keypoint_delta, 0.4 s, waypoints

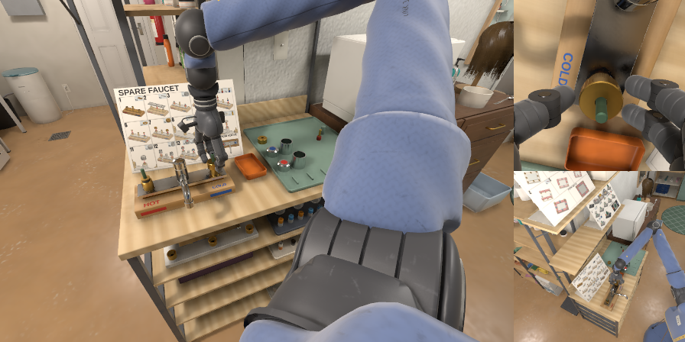R -138 415 591, -1 100 0, -58 0 82, 46, tips 0 -35 177, 15 33 178, -15 34 178. Base. Head -56 37. Camera 521, 0 61 79, 100 0 0

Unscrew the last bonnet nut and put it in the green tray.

R500500500494500509506500491t500505500i500494500m500494500 B500501500
